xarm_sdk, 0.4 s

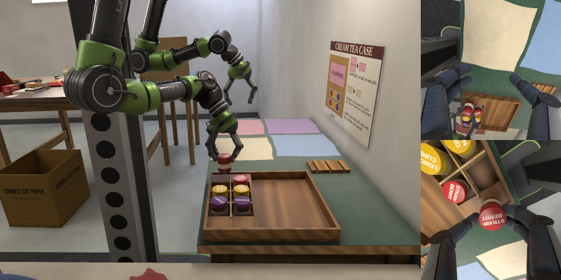R 267 -105 104, 0 0 -100, -91 43 0, 36, tips 0 -26 145, 12 27 147, -12 27 147. L 330 169 222, 0 0 -100, 100 8 0, 61, tips 0 40 145, 12 -39 146, -12 -39 146. Base. Camera 279 -957 487, -6 93 -35, 100 5 -5
right.set_servo_cartesian([267.2, -104.7, 104.2, 179.9, 0.2, -115.2])
right.set_gripper_position(241)
right.move_thumb(0.0, -25.8, 145.0)
right.move_index(11.5, 27.0, 146.8)
right.move_middle(-11.5, 27.3, 146.7)
left.set_servo_cartesian([330.1, 168.9, 221.8, -180.0, 0.1, 94.4])
left.set_gripper_position(413)
left.move_thumb(0.0, 39.7, 145.3)
left.move_index(11.5, -38.7, 146.3)
left.move_middle(-11.5, -38.7, 146.2)
base.move(0.0, 0.0, 0.0)

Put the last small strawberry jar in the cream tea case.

right.set_servo_cartesian([254.6, -159.7, 103.1, 179.8, 0.0, -129.7])
right.set_gripper_position(141)
right.move_thumb(0.0, -12.6, 141.1)
right.move_index(11.5, 16.6, 144.0)
right.move_middle(-11.5, 16.9, 143.9)
left.set_servo_cartesian([330.1, 169.0, 221.8, -180.0, 0.1, 94.4])
left.set_gripper_position(414)
left.move_thumb(0.0, 39.9, 145.2)
left.move_index(11.5, -38.8, 146.1)
left.move_middle(-11.5, -39.1, 146.2)
base.move(0.1, 0.0, 0.0)
